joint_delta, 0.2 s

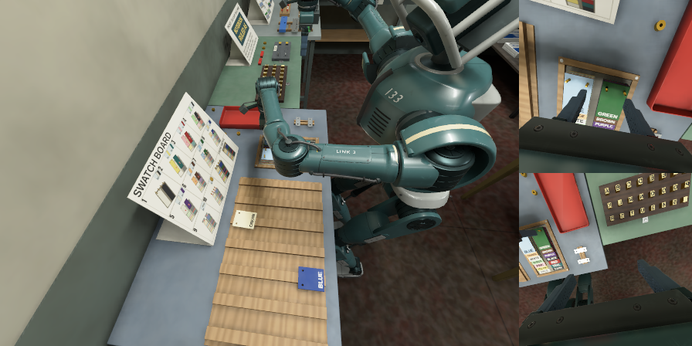R joints 124 80 -92 114 -70 116 -141, 333 -377 1088, 0 0 -100, -1 -100 0, 110. L joints 83 -3 -87 74 -98 91 76, 445 -92 875, 0 0 -100, 0 -100 0, 66. Torso joints 344. Base. Camera 361 584 1515, 12 -60 -79, -99 -13 -5

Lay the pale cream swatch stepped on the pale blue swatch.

L502578504569505504485500 B500500500
